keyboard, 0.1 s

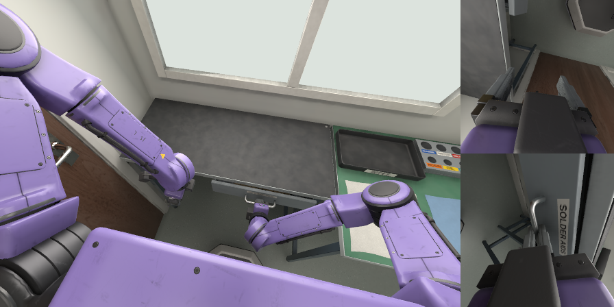R 119 768 237, 15 72 68, 15 -70 70, 10. L -169 616 243, -17 97 18, -22 14 -97, 90. Base. Head 12 58. Camera 1478, 0 85 53, 100 0 0

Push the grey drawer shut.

R> w2 x3
